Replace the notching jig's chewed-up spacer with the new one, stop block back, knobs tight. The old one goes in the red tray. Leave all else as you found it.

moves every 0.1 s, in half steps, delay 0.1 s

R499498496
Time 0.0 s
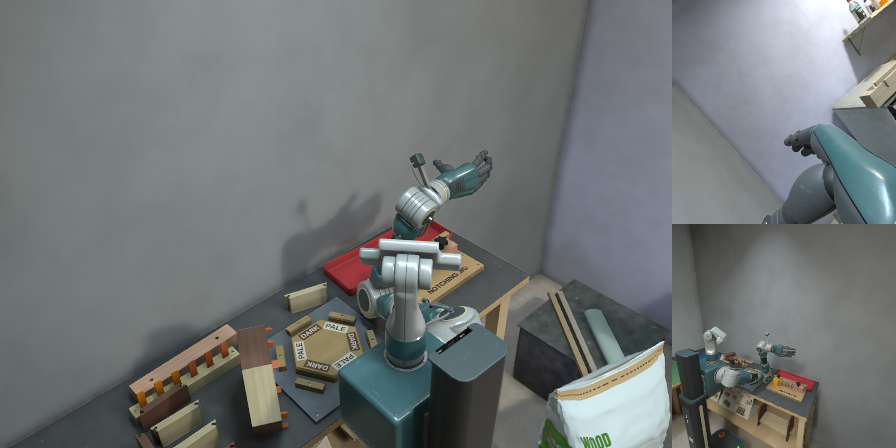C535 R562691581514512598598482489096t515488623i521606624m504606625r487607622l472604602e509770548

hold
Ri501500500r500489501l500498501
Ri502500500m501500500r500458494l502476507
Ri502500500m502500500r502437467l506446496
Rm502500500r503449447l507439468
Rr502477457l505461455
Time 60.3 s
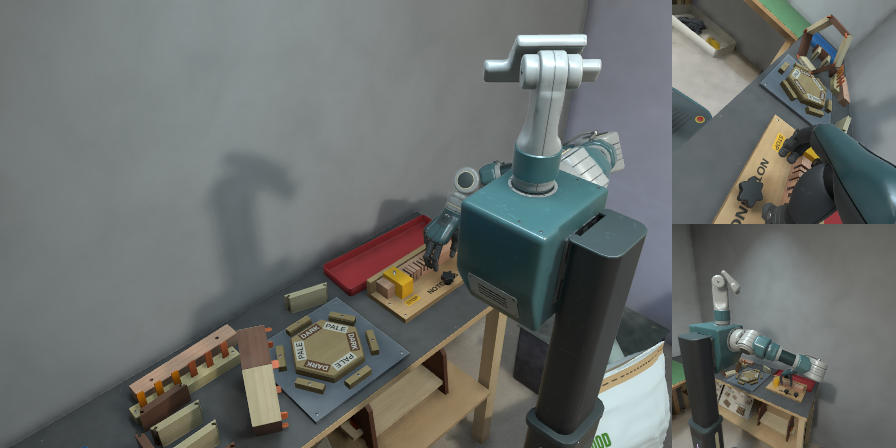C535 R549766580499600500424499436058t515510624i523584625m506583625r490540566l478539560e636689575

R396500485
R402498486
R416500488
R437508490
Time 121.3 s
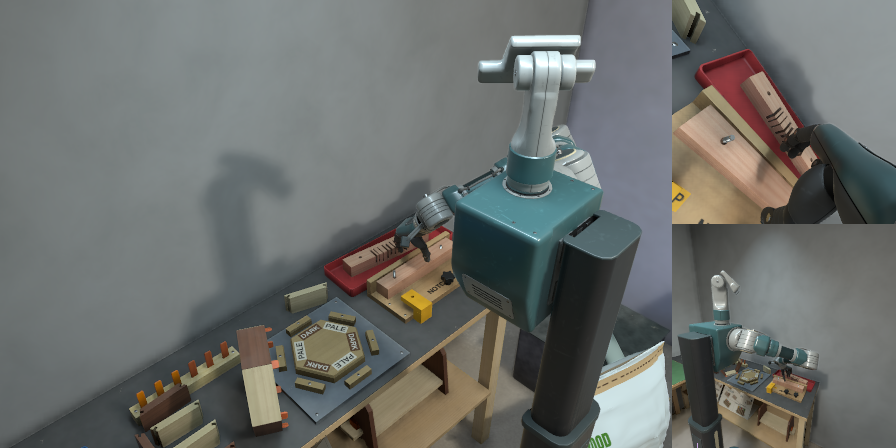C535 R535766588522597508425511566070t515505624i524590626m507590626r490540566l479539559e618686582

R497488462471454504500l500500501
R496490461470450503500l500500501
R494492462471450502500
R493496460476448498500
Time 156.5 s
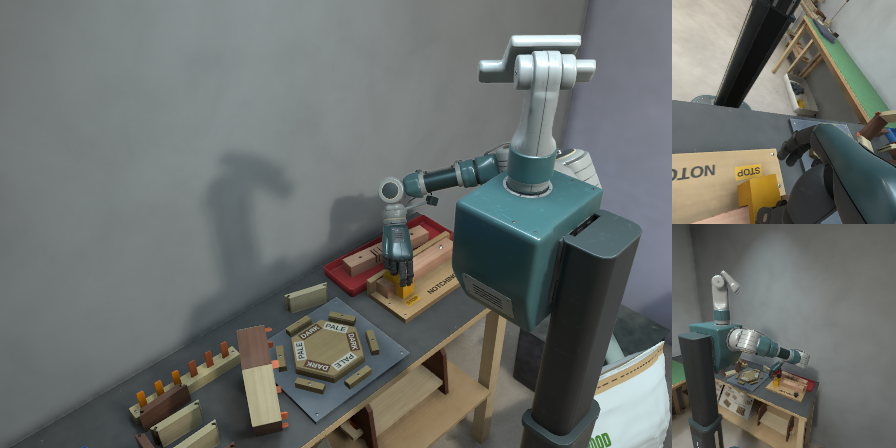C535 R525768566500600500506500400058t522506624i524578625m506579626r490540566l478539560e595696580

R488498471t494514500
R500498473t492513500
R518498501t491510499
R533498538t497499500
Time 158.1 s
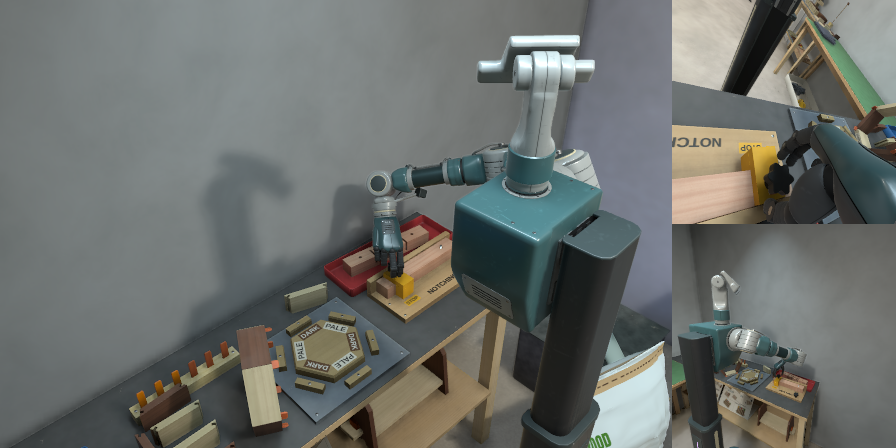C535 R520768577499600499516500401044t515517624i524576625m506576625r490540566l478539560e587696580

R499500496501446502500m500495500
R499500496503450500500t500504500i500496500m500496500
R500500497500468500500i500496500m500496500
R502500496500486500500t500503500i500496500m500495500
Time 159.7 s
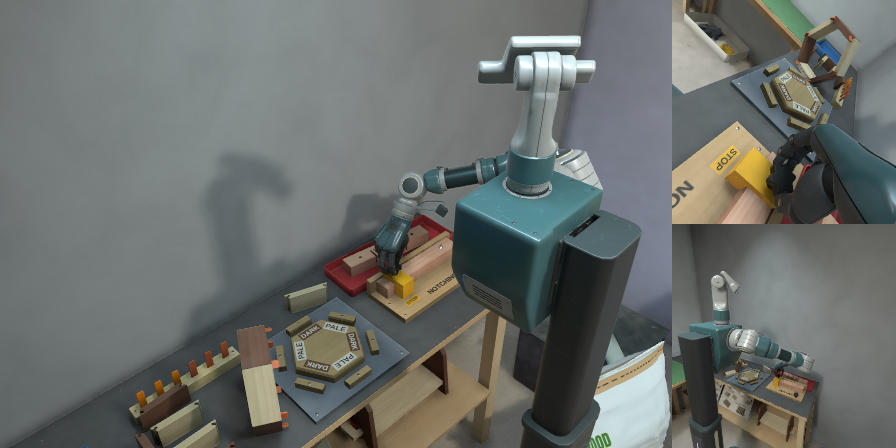C535 R520768577499600501418500442025t505527623i526565625m506568625r490540559l479540553e613696579

R499498498501578502500
R497496500500556503500t522540482i495482493m500478490l500501498
R497496500500530503500
Rt525540481i495482493m499477490r499501499l500501499
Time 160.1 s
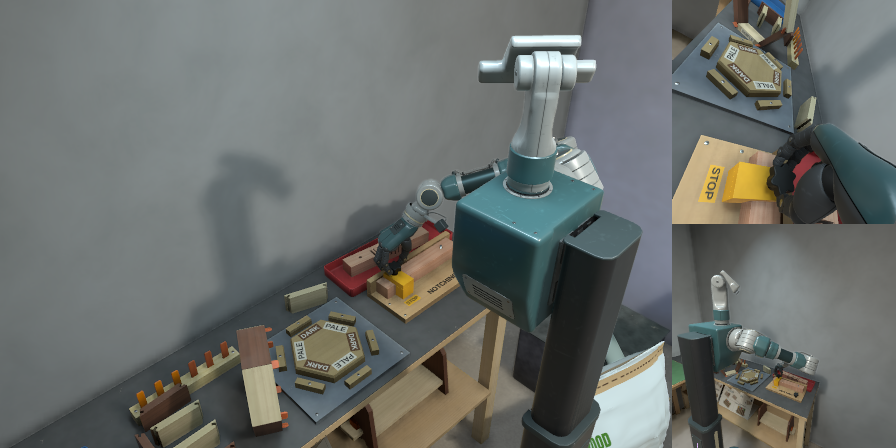C535 R520768577498600500405498470024t503527622i526564624m507568625r490541557l478541551e619693578

R498496501502506499500
hold
Rt526541481i495481493r500502499l500501500
R500496500501506502500
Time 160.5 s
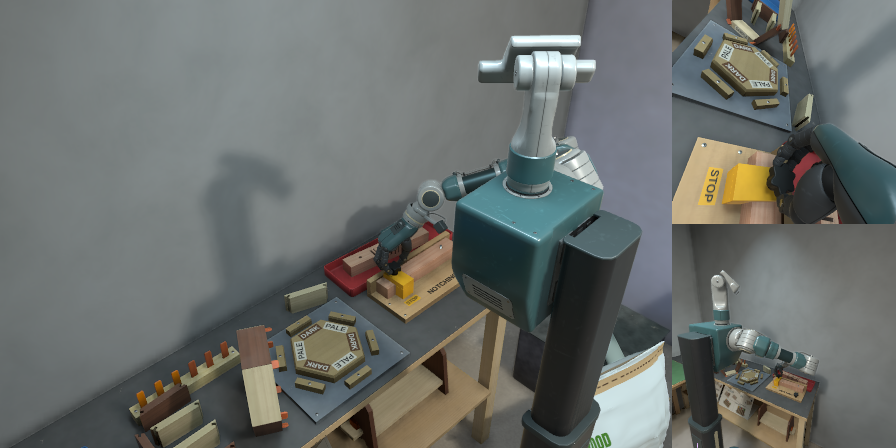C535 R520768577498600500404499471024t503527622i526564624m506568625r490542556l478541551e620693578

R500496500500522500500
R499498498502542499500i494480492m499477489
R498498497502562499500e524528479
R499498498500572500500e530554463
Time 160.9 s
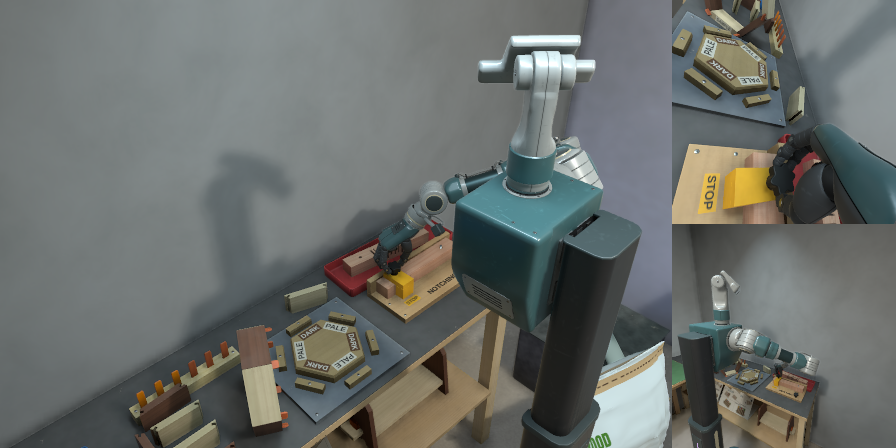C535 R520768577499600501400499493024t503527622i525565625m506568625r490543556l478542551e622695577

R500498500500568500500
R501496502501556502500
R501496502503536500500
R502496503
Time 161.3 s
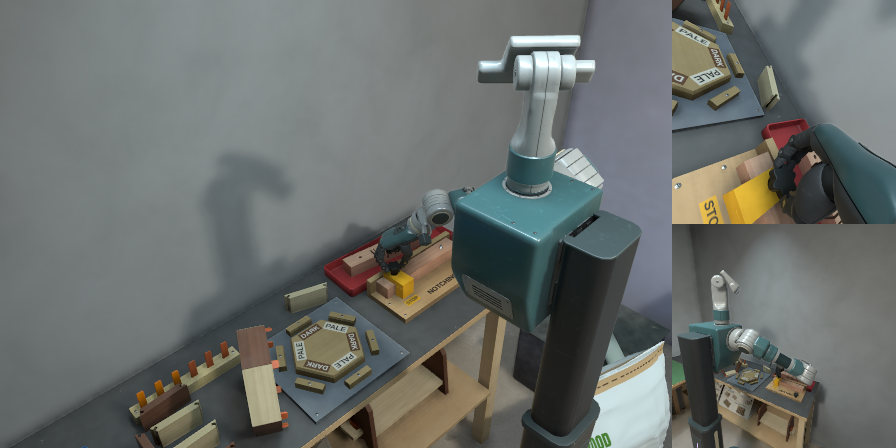C535 R520768577498600501404497528023t498528621i524563624m507568625r490543556l478542551e625703571

hold
hold
R502496503502484496500t518524494i497489496m499486494
R502496503502462496500t502502500i500499500m500498500
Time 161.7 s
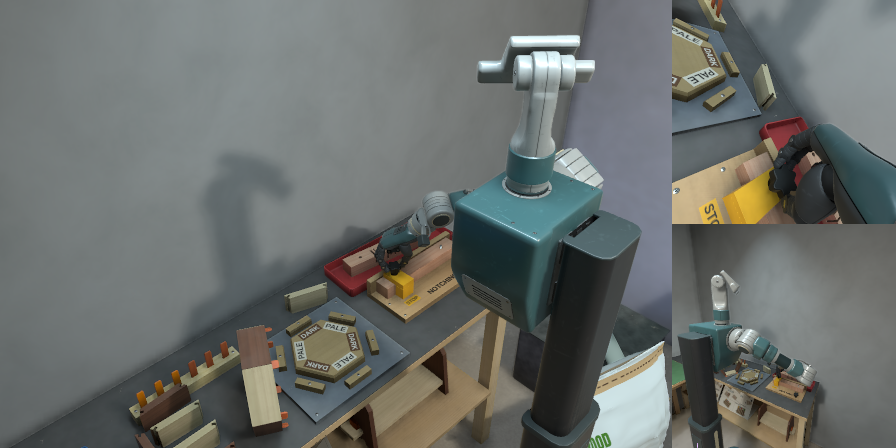C535 R520768577498600500403498523023t498528621i524564624m507568625r490543556l478542551e625702572

R502498503502450496500t499499500i500501500m500501500
R501498502502448499500t498499499i500501500m500501500
R501498502502450499500t498499499i499501499m500502499
R502496499500458500500t499497500i499501500m500502500
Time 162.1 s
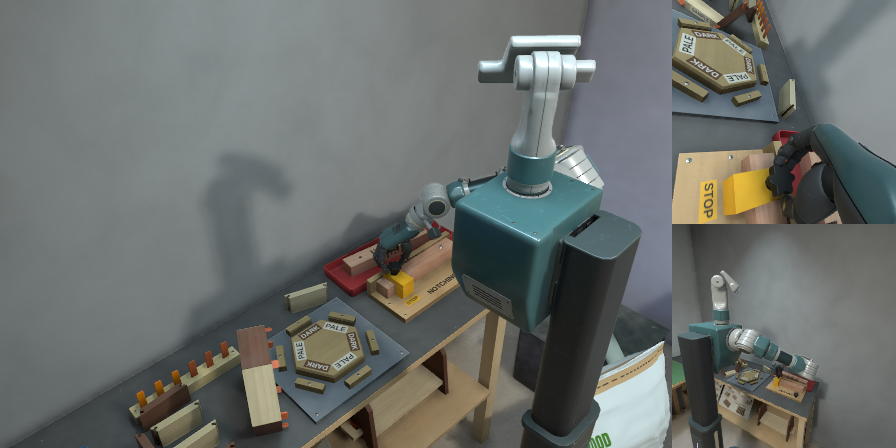C535 R520768578498600501401499487028t498526621i525568625m507570625r490543556l478542551e622696576

R500484497500474500500t506491502i499507500m500508500r500499502l500499501
R502470496500488500500t511487502i499514500m500512500r500498506l501498505
R516472501499490498500t513486502i499517500m500513500r500499504l500499503
R531482504499484498500t510491501i500509500m500507500r500497504l501499505
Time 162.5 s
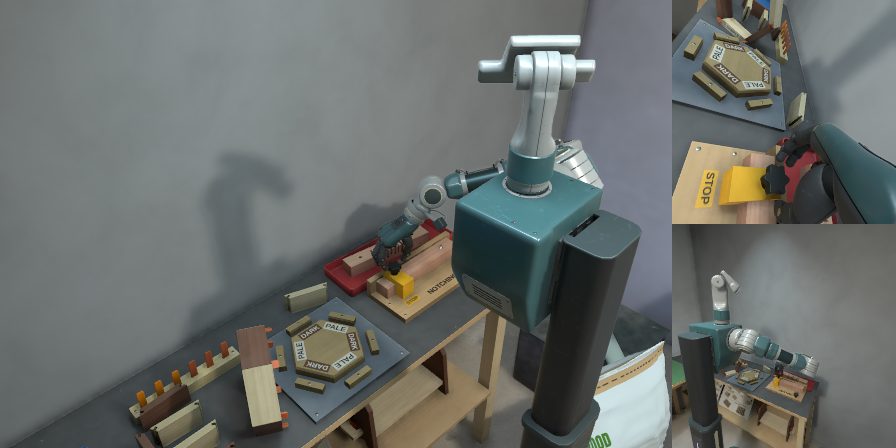C535 R521763578498600501404499474053t508514623i524582625m507582625r490542560l478540555e622694577

R552496513500474500500t506496501i500502500m500502500r500498504l501499504
R570502517500462500500t504499501m500499500
R588506524500454500500l500500502
R596506528500448500500r500500502
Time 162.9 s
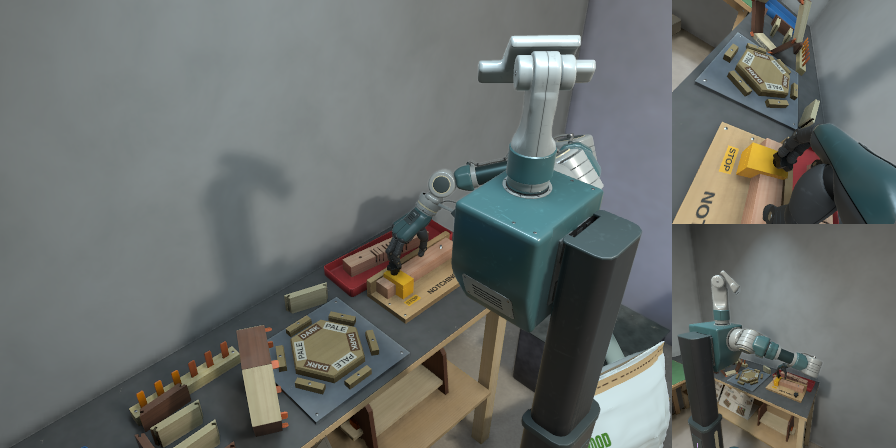C535 R535763582498600501413499451059t514510625i524584625m507584625r490540564l479539559e630690576

R600508527500446500500l500500501
R599508529500444500500r500501501
R600508527500444497500r500501501
R598506527500446497500
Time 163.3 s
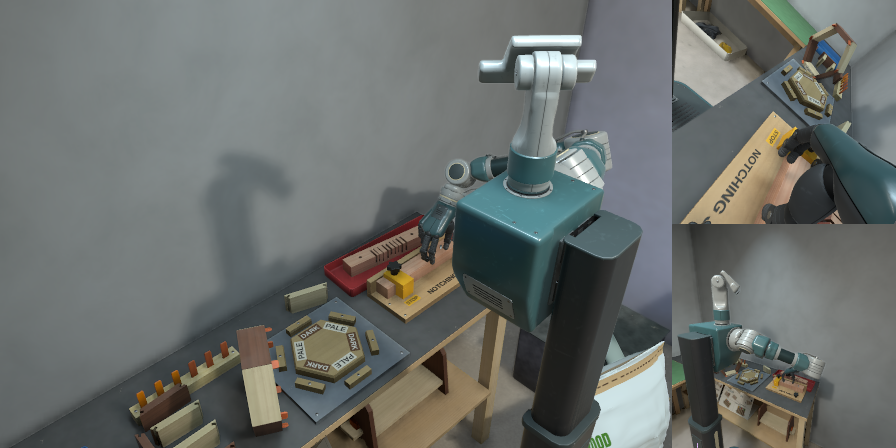C535 R558765589498600501442500419059t515510625i524584625m507583625r490540566l478539559e635687574

R588506524502452499500
R573510520502460499500
R552520513500472497500
R530532507500482497500e488508504
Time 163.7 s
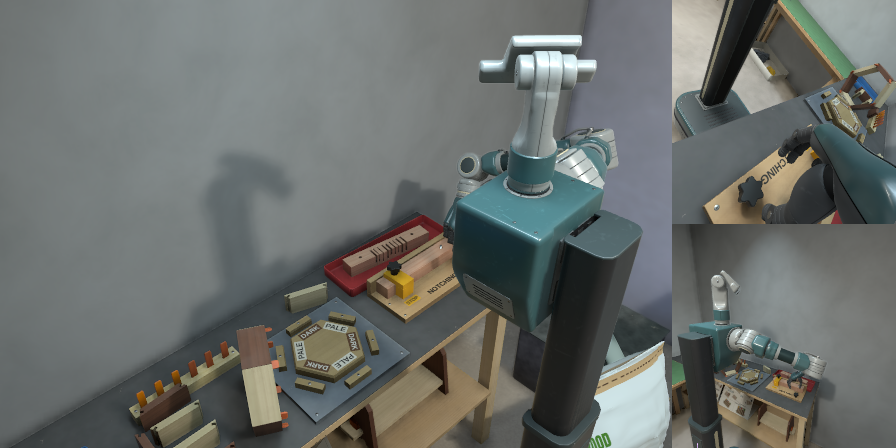C535 R571768593498600501462500407059t515510625i524584625m507583625r490540566l478539559e637686574

R513540500
R504540499
R500528497500500500500
hold
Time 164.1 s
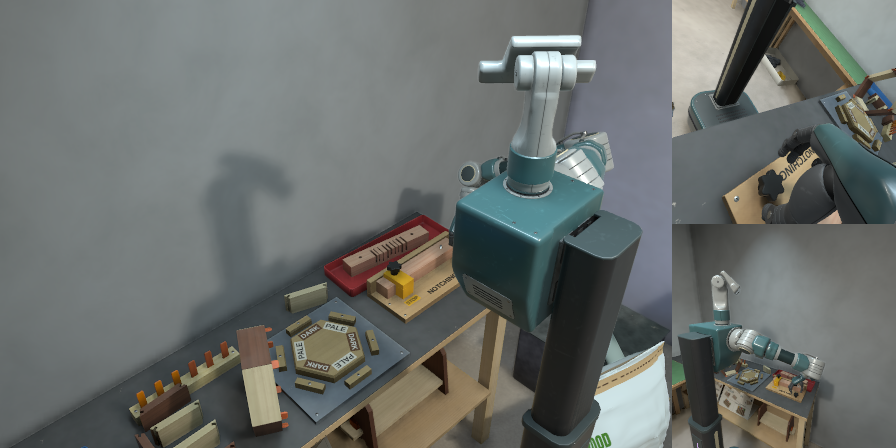C535 R573776594499600501466500406059t515510625i524584625m507583625r490540566l478539559e634689574

hold
hold
R499508498t500504500i500495500m500495500
R497518500500502500500
R494524499t500504500i500495500m500495500
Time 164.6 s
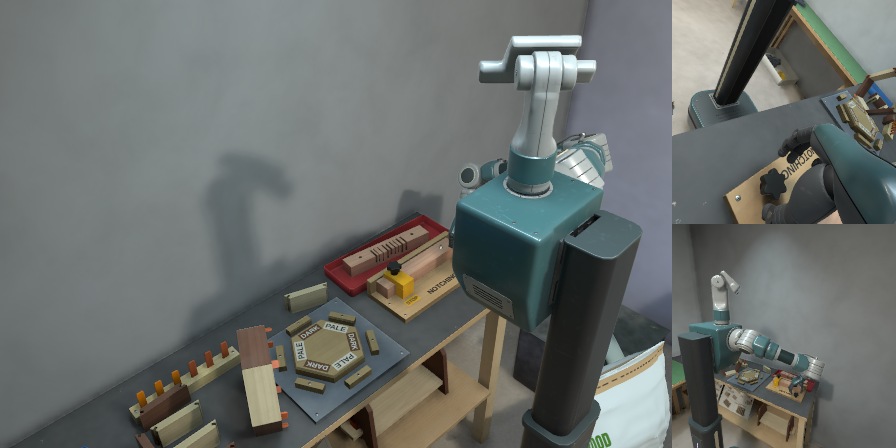C535 R573777594499600501465500406055t515512625i524581625m507581626r490540566l478539560e633690574

R494520499502502499500t500504500i500495500m500495500
R497512500t500504500i500495500m500495500
Rt500504500i500495500m500495500
Rt500504500i500495500m500495500
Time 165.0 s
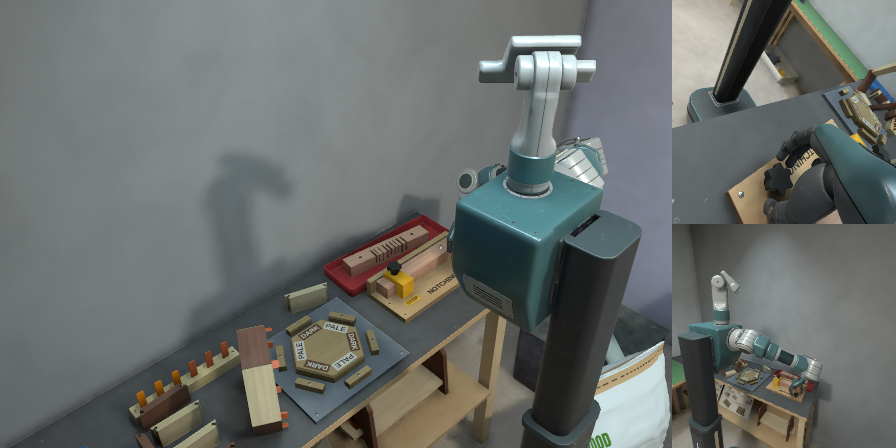C535 R572781594499600501464501407044t515516625i524575625m507575625r490540566l478539560e632692574

Rt500505500i500495500m500495500
Rt500505500i500495500m500495500
Rt500505500i500495500m500494500
Rt500501500i500495500m500494500
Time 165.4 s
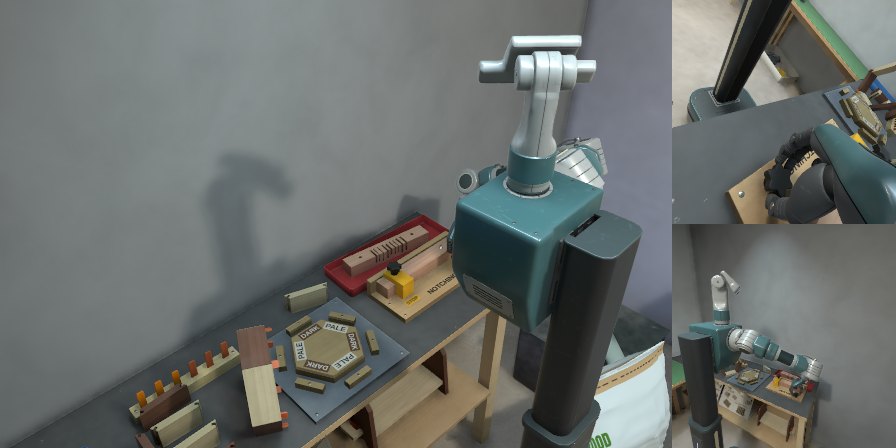C535 R572781594499600501464501407033t515521625i524569625m507568626r490540566l478539559e632692574

R500496497t501510498i499497499m500496498r500500499
R500480497t502527492i498490497m499490495r500500497l501500498
R500462497t504542483i498483494m499484491
R497444500t505543481i498480493m499480491r500500497l501500497
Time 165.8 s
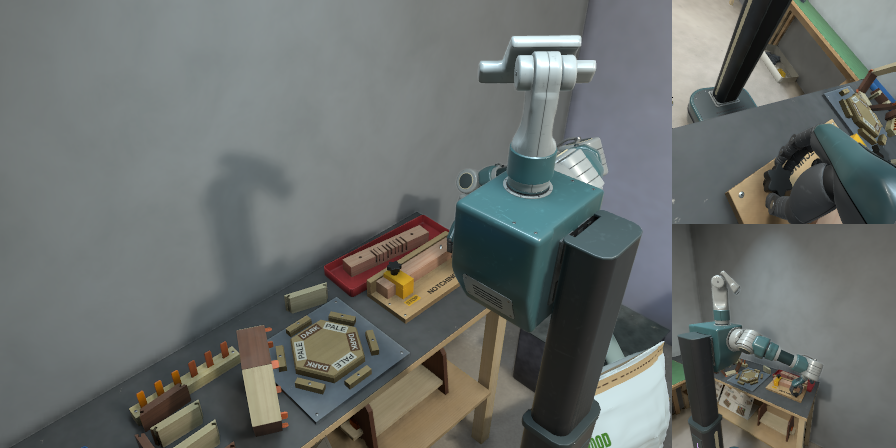C535 R572778594499600501464501407030t515523624i523568625m506567625r490540564l479539558e633690574

R494436502i498478493m499479491r500500497
R481444512r500500497l501500498
R468462524r500500497l500500498
R450482537t505541482i496478492m498478490r500500497l500500498
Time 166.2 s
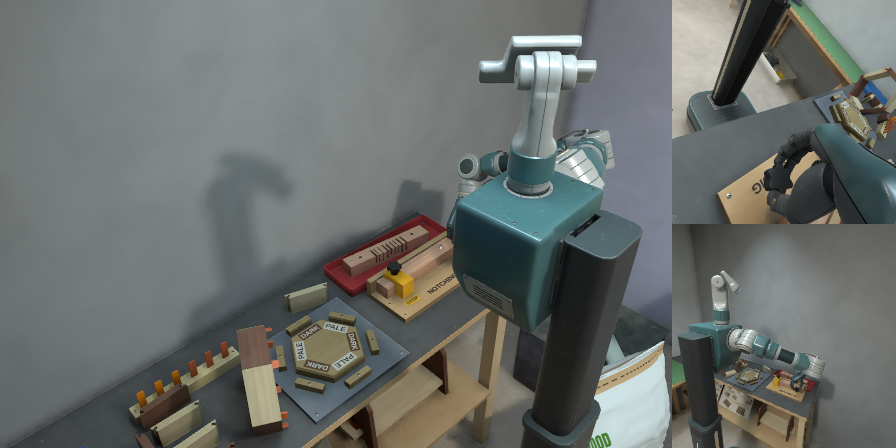C535 R569766597499600501464501407028t515524624i525568626m507568625r490540561l479539555e633687575

R442494546500498500500e430518523
R445498544m499478490r500501497l500501498
R454498535
R473506520
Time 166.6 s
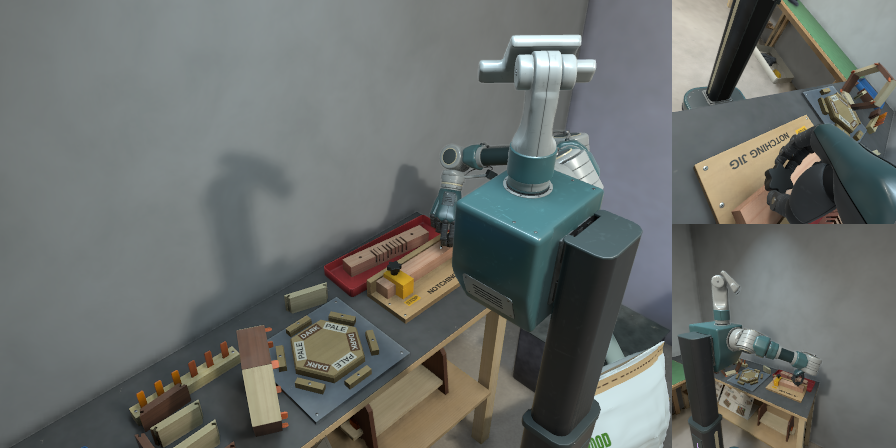C535 R559766605499600501465500406029t515524624i523568625m505567625r490541558l479540553e620691579

R486514508r499501499l500501498
R496512501
hold
Rr500502499l500501500
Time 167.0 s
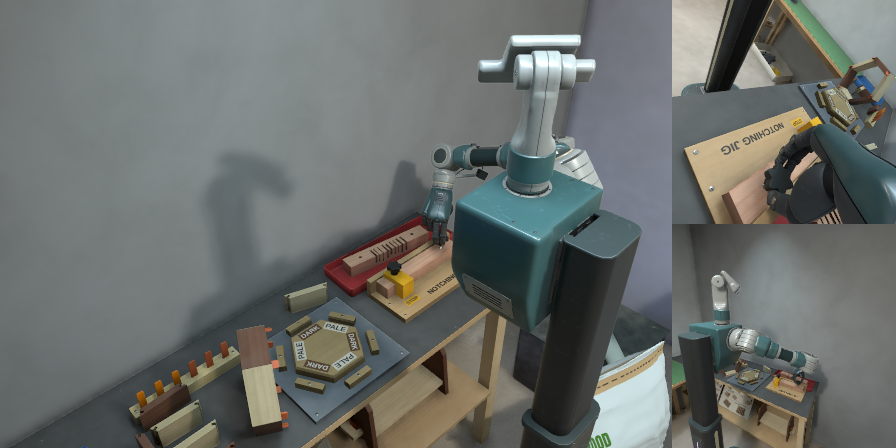C535 R556768608499600501465501406028t515524624i523568625m506568625r490542556l478541551e616692580

R500498497
hold
R500504497
R500510497
R500512497
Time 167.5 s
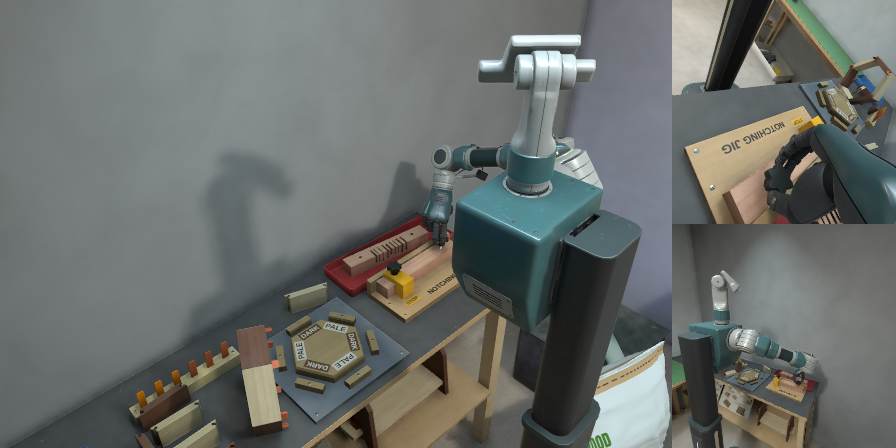C535 R556769608499600501465501406028t515524624i523568625m506568625r490543556l478542551e616693579

R500510497500504500500
R500504497500526500500
R500504497500552500500
R500504497500582500500
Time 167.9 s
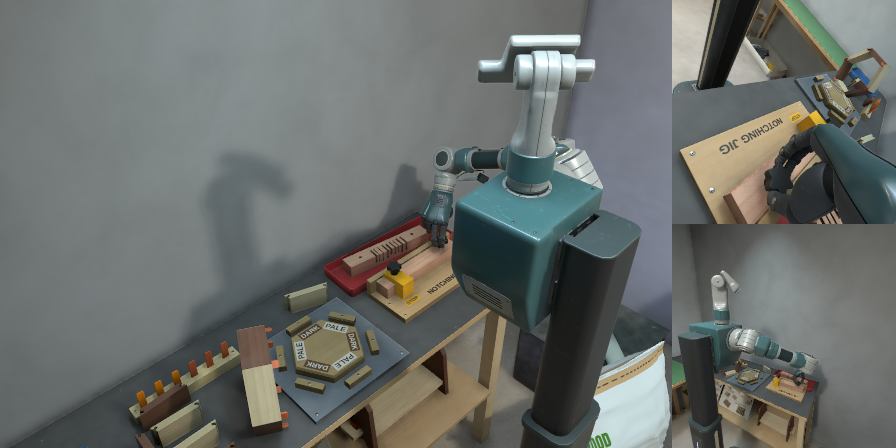C535 R556770608499600501444500417028t515524624i523568625m506567625r490543556l478542551e619693578

R503504498500602500500e588478477
R503504498501612502500
R503504498501612502500
R502502496501594502500e557462482
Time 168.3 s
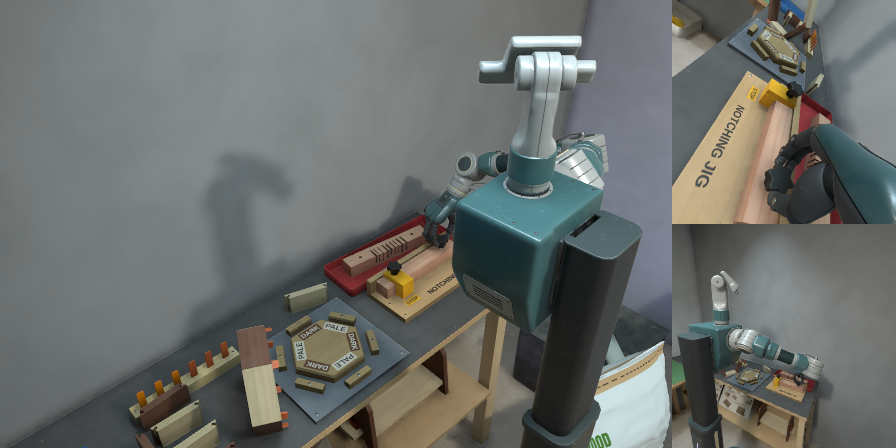C535 R556770608499600501404499470028t514524624i523568625m506568625r490543556l478542551e637688573

R502504496500572500500
R502504496500560500500
R502504496500558500500
R502504496500554500500
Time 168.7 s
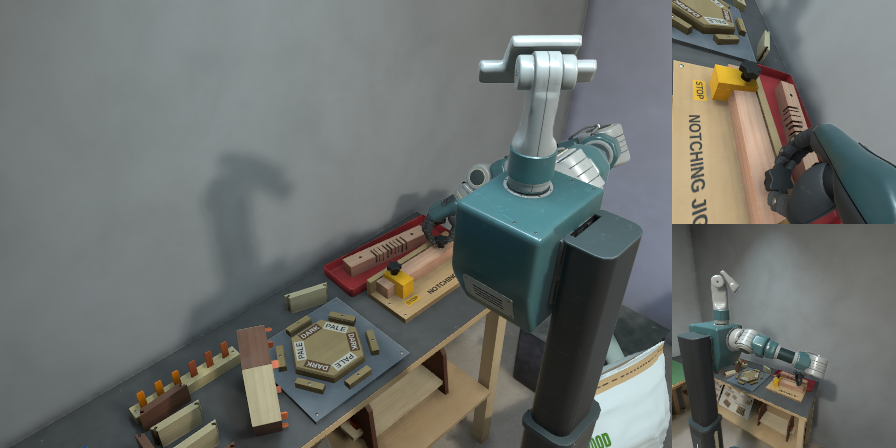C535 R556770608499600501402499521028t514524624i523568625m506568625r490543556l478542551e642682572

R502504496500550500500
R501502494500542500500e512510489
R501502494500526500500
hold
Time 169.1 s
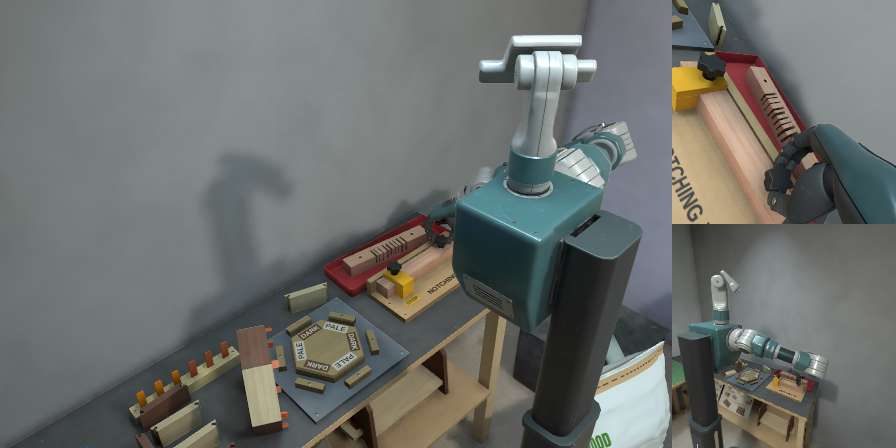C535 R556770608498600501410498544028t514524624i523568625m506568625r490543556l478542551e645682570

hold
hold
R496498495t503526492i499486496m500486495
R492496493t500505499i500498499m500497499
R486496491t500499500i500501500m500501500
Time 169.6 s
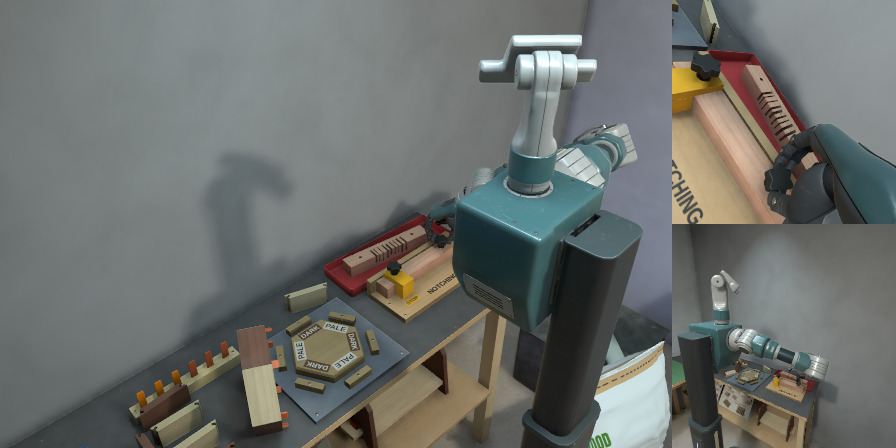C535 R555770609499600501410499544031t514522624i524568625m506568625r490543556l478542551e644682570

R479496486i500502500m499502500
R468496484501498502500t501500499i500503500m500503500
R460496487501496502500t502501499i500504500m500503500
R455496496500494500500t503499499i500507500m500507500r500498502l500499502
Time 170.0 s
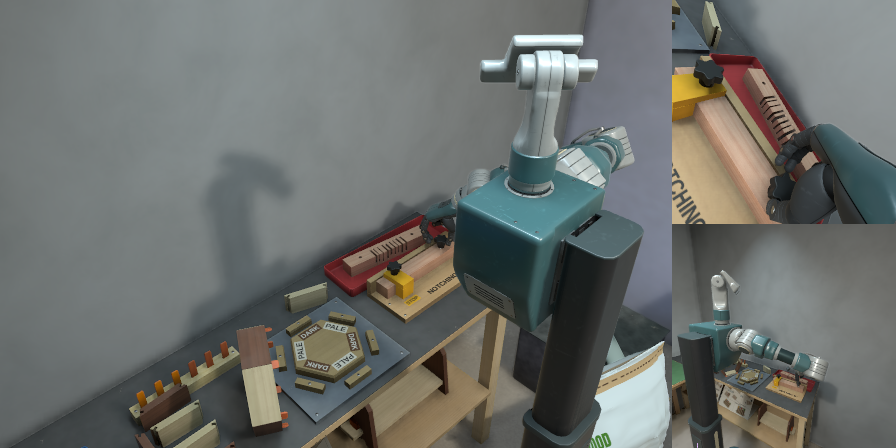C535 R550770606499600501409499542044t514512624i524571625m506571625r490543556l478542551e642685571

R453496508500492500500t503500499i500509500m500509500r500497504l500499503
R461498522501492502500t501503500i500506500m500507500r500498507l501498505
R475498534501492502500t499505500l501499503
R495498536501492502500t496507500r500499503
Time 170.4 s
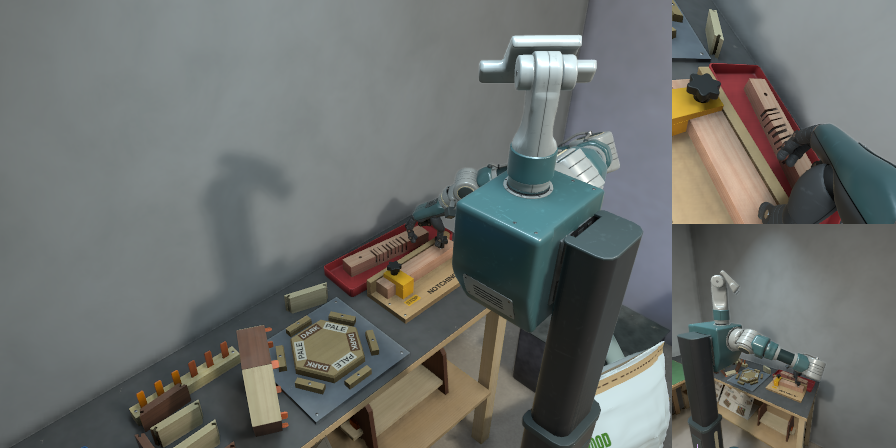C535 R542769611499600500407499537050t522514624i524578625m506579625r490541563l478540556e636688573

R512498536502492499500t493505500r500500502l500500502
R529500528502492499500t491502500r500500502
R538500517502492499500t491497500r500500502
R543500498500490500500t493494501r500500502l500500502
